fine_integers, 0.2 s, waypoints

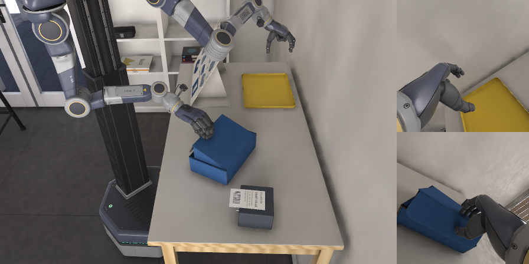R 418 117 921, 44 12 -89, 85 26 45, 36, tips 15 21 125, 21 72 125, 4 73 125, -13 73 121, -27 74 109. L 333 639 1051, 6 6 -100, -71 -70 -9, 83, tips 15 2 124, 24 -95 125, 6 -95 125, -10 -41 66, -22 -39 59. Base. Camera 1172 -515 1768, -60 47 -65, 65 76 -5
41805,11681,92102,16745,22469,5282,3623,1466,2142,12452,2094,7196,12488,367,7335,12544,-1258,7321,12119,-2747,7442,10912,33323,63936,105105,-28232,11787,-527,8260,1535,216,12435,2353,-9548,12532,649,-9540,12500,-984,-4057,6609,-2171,-3908,5937,0,0,0

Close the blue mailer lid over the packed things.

42058,11993,91591,16903,22718,5071,1523,1468,2111,12453,2094,5096,11988,467,5035,11944,-1158,6321,12019,-2738,7479,10907,33536,64158,105020,-28244,11788,-522,8241,1541,209,12438,2335,-9481,12510,571,-9597,12503,-985,-4061,6552,-2154,-3908,5940,0,9,-3
